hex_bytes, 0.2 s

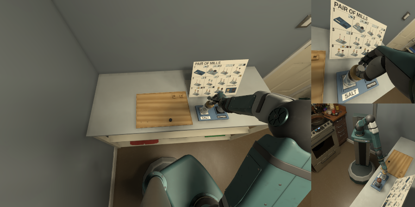R 387 702 388, -17 97 15, 63 -1 78, 19, tips 15 29 124, 23 63 125, 6 63 125. Base. Head 62 62. Camera 885, 0 88 47, 100 0 0

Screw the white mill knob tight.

7F17FE7FE7589FEA34F4D800800800800800800800800800800800800800800
